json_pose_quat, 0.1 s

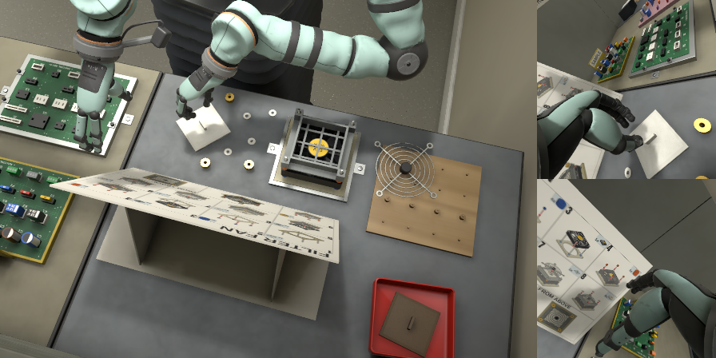R 462 16 244, 0 0 -100, 100 0 0, 81, tips 13 -10 103, 18 89 104, 3 90 105. L 301 60 74, 0 0 -100, -84 54 0, 22, tips 13 -22 105, 20 -57 105, 5 -56 105. Base. Camera 719 399 933, -36 -16 -92, -41 91 0
{"right": {"position": [0.462, 0.016, 0.244], "rotation": [0.000, -0.708, -0.706, 0.001], "gripper": 0.081, "thumb": [0.013, -0.010, 0.103], "index": [0.018, 0.089, 0.104], "middle": [0.003, 0.090, 0.105]}, "left": {"position": [0.301, 0.060, 0.074], "rotation": [0.001, -0.481, 0.877, -0.001], "gripper": 0.022, "thumb": [0.013, -0.022, 0.105], "index": [0.020, -0.057, 0.105], "middle": [0.005, -0.056, 0.105]}, "base": [0.000, 0.000, 0.000]}

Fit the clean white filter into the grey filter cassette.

{"right": {"position": [0.462, 0.015, 0.244], "rotation": [0.000, -0.708, -0.706, 0.000]}, "left": {"position": [0.301, 0.060, 0.066], "rotation": [0.002, -0.479, 0.878, 0.000], "middle": [0.005, -0.057, 0.105]}}
